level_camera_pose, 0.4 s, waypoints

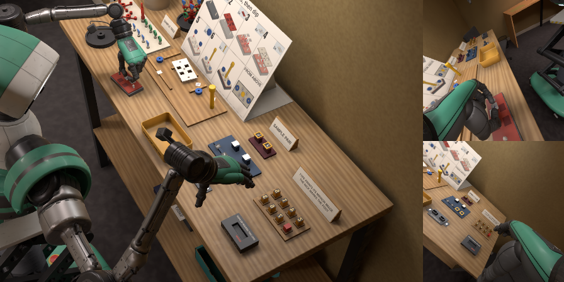R 32 1030 770, 0 100 0, 79 0 61, 96, tips 15 -12 123, 21 106 124, 4 106 125, -13 107 122, -28 104 102. L -258 1256 1390, -14 98 -11, -66 -1 75, 4, tips 18 -33 107, 18 -59 108, 6 -45 62, -10 -43 56, -22 -42 51. Base. Camera 1292, 1 75 67, 100 -1 0
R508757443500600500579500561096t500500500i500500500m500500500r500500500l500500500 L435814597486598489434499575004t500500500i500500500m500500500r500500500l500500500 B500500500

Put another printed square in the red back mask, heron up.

R508758443 L433816595485598489437499577000t500496498i501506497
